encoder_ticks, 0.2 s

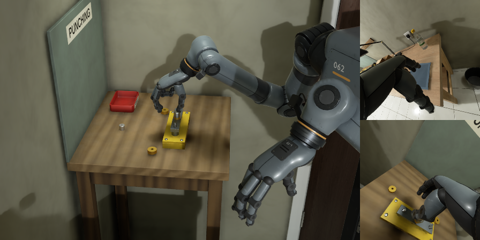R joints -16 26 27 135 21 -91 23, 389 -494 118, 1 0 -100, 85 -53 1, 44, tips 17 17 123, 26 77 124, 6 77 125, -13 41 67. L joints 41 62 -29 142 51 -100 69, 483 147 254, 0 0 -100, -100 0 0, 96, tips 17 13 122, 29 -106 123, 6 -107 125, -18 -107 121. Torso joints 676. Base. Camera 931 685 822, -38 -78 -50, -90 44 0
1868,2340,2352,3578,2283,1011,2315,44,17,17,123,26,77,124,6,77,125,-13,41,67,2518,2754,1713,3666,2633,905,2834,96,17,13,122,29,-106,123,6,-107,125,-18,-107,121,676,0,0,2048

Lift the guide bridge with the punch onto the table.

1804,2303,2396,3578,2307,1067,2261,44,17,17,123,26,76,124,6,77,125,-13,41,66,2518,2754,1712,3664,2632,906,2833,96,17,13,122,29,-106,123,6,-107,125,-18,-107,121,676,0,0,2048
